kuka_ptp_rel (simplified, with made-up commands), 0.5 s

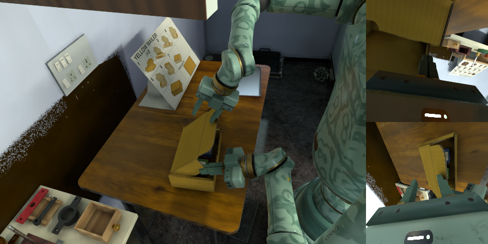R joints 101 13 -101 108 90 -96 33, 478 13 220, 47 5 -88, -88 -10 -47, 50. L joints 32 33 -80 117 -10 -107 126, 451 135 107, 95 14 -28, -15 99 -2, 2. Torso joints 319. Base. Camera 295 527 730, 32 -64 -70, -93 -33 -13

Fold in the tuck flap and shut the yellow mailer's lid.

R: PTP_REL {A1 -2.54, A2 -0.68, A3 -2.43, A4 1.31, A5 -3.90, A6 0.23, A7 2.97}
R: GRIP(49.8)
L: GRIP(0.0)
